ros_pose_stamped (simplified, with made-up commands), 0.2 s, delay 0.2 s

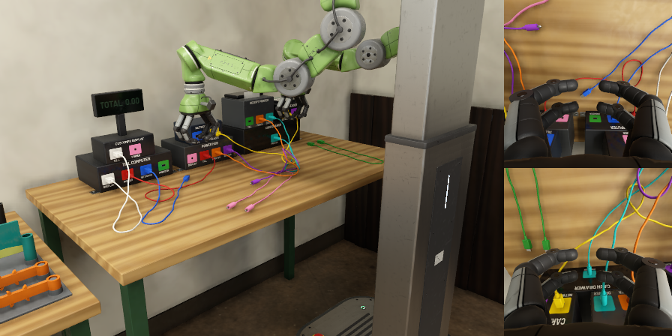R 496 -102 130, 1 0 -100, 4 100 0, 23, tips 18 -20 129, 18 19 129, -18 19 128, -18 -23 130. L 424 385 146, 0 0 -100, -1 100 0, 27, tips 18 21 131, 18 -21 131, -18 -21 131, -18 21 131. Base. Camera -666 1097 477, 72 -62 -31, -65 -76 -2
right_pose: {position: {x: 0.4956, y: -0.1025, z: 0.1304}, orientation: {x: 0.020, y: 1.000, z: 0.002, w: 0.004}}
right_gripper: {position: 0.0231}
right_thumb: {thumb_x: 0.0182, thumb_y: -0.0205, thumb_z: 0.1288}
right_index: {index_x: 0.0184, index_y: 0.0186, index_z: 0.1285}
right_middle: {middle_x: -0.0184, middle_y: 0.0189, middle_z: 0.1282}
right_ring: {ring_x: -0.0184, ring_y: -0.0230, ring_z: 0.1295}
left_pose: {position: {x: 0.4236, y: 0.3852, z: 0.1455}, orientation: {x: 0.005, y: -1.000, z: -0.001, w: 0.000}}
left_gripper: {position: 0.0265}
left_thumb: {thumb_x: 0.0180, thumb_y: 0.0213, thumb_z: 0.1307}
left_index: {index_x: 0.0184, index_y: -0.0212, index_z: 0.1306}
left_middle: {middle_x: -0.0184, middle_y: -0.0212, middle_z: 0.1306}
left_ring: {ring_x: -0.0184, ring_y: 0.0212, ring_z: 0.1310}
base: {forward: 0.0000, left: 0.0000, turn_left: 0.000}

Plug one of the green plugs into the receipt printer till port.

right_pose: {position: {x: 0.4737, y: -0.1892, z: 0.1154}, orientation: {x: 0.069, y: 0.998, z: 0.003, w: 0.000}}
right_gripper: {position: 0.0273}
right_thumb: {thumb_x: 0.0182, thumb_y: -0.0225, thumb_z: 0.1304}
right_index: {index_x: 0.0184, index_y: 0.0219, index_z: 0.1305}
right_middle: {middle_x: -0.0184, middle_y: 0.0222, middle_z: 0.1303}
right_ring: {ring_x: -0.0184, ring_y: -0.0225, ring_z: 0.1308}
left_pose: {position: {x: 0.4249, y: 0.3850, z: 0.1449}, orientation: {x: 0.005, y: -1.000, z: -0.001, w: 0.001}}
left_gripper: {position: 0.0266}
left_thumb: {thumb_x: 0.0181, thumb_y: 0.0218, thumb_z: 0.1305}
left_index: {index_x: 0.0184, index_y: -0.0212, index_z: 0.1305}
left_middle: {middle_x: -0.0184, middle_y: -0.0219, middle_z: 0.1309}
left_ring: {ring_x: -0.0184, ring_y: 0.0217, ring_z: 0.1309}
base: {forward: 0.0000, left: 0.0001, turn_left: 0.000}
